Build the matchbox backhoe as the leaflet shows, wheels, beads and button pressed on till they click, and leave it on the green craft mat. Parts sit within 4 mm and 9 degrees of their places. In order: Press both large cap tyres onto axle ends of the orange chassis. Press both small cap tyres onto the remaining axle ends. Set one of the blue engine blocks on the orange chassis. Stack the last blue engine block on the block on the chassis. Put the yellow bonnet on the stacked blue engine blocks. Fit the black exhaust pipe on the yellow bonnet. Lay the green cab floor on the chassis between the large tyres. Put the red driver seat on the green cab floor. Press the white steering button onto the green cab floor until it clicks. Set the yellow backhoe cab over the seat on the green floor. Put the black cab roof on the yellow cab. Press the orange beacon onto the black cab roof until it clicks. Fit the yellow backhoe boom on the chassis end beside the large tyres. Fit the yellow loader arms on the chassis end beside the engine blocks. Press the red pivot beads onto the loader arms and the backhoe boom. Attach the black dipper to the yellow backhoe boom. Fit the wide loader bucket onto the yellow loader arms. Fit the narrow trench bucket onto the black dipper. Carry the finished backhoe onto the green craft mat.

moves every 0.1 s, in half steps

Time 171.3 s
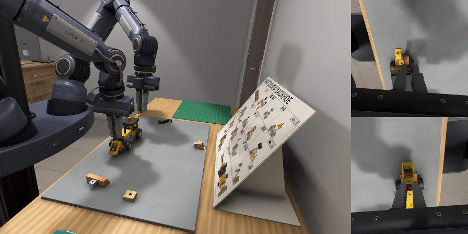C521 R457581396502599510402500522010e409484342 L471572433497600491595500469011e434475495

L452506479499472502500
L469514487499486502500
L487524495
L496530499
L498530499
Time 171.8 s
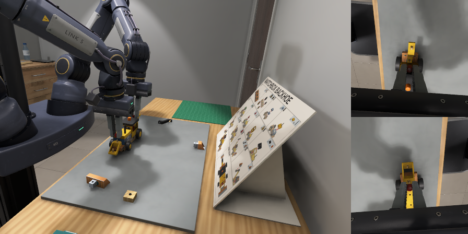C521 R458581396502599510402500522010e409484342 L465578430497599490598500478011e434474492

L497524501
L499514502
hold
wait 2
R498500499 L498500499
R498504499 L498504499
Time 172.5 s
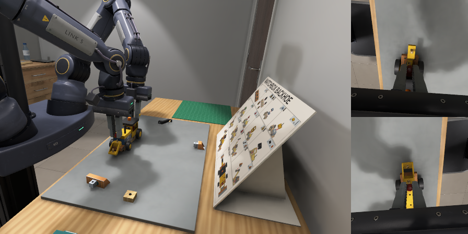C521 R457581396502599510402500522010e409484342 L465581430497599490597500478011e436475491

R500506500 L498506499500498500500
R500506500 L498506499
R500506500 L497506501
R498506499 L497506501
R498508499 L499508502499500497500
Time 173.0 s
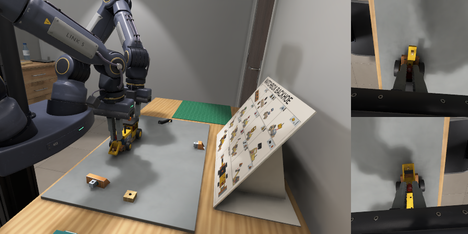C521 R458583396502599510402500522010e410484342 L465583430497599490598500479011e437476490

R498508499 L500508500
R497506501 L498506499500500500500
R498504499
L497500501
hold
